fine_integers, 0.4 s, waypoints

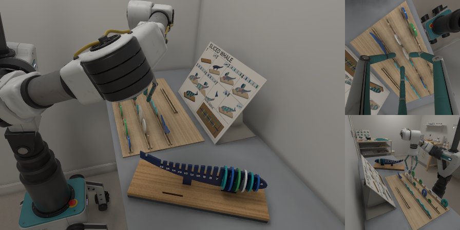R 463 -77 994, -1 0 -100, -50 87 0, 46, tips 0 -29 199, 26 14 200, -25 15 200. Base. Camera 322 -785 1429, 29 76 -59, 95 -32 5
46313,-7707,99387,8051,-30299,37,4591,0,-2926,19927,2557,1448,19955,-2546,1474,19975,0,0,0

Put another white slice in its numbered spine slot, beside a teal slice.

45622,-6121,95830,8245,-30284,-76,4558,0,-2931,19924,2481,1419,19947,-2549,1485,19970,3,-1,2
